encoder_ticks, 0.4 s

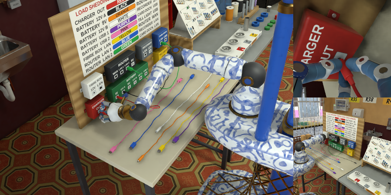R joints -4 83 69 95 30 -88 116, 622 357 67, 92 -1 -40, -40 6 -92, 6, tips 0 -9 142, 9 9 146, -8 9 145. Torso joints 557. Base. Camera -273 1089 975, 52 -61 -60, -80 -60 -8
2007,2995,2830,3134,2385,1049,3367,6,0,-9,142,9,9,146,-8,9,145,557,0,0,2048

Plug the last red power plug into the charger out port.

2009,2996,2829,3117,2383,1064,3360,15,0,1,137,-21,-8,121,22,-7,120,557,0,0,2048
